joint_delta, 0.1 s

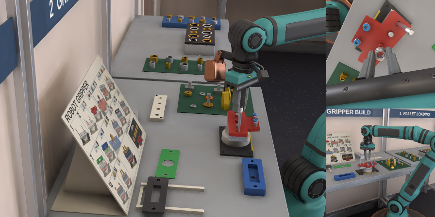R joints -20 -29 122 0 87 70, 350 103 121, 0 0 -100, 77 64 0, 23. Camera 729 1506 798, -9 -90 -43, -100 9 3

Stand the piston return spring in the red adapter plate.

R500500519501479501478
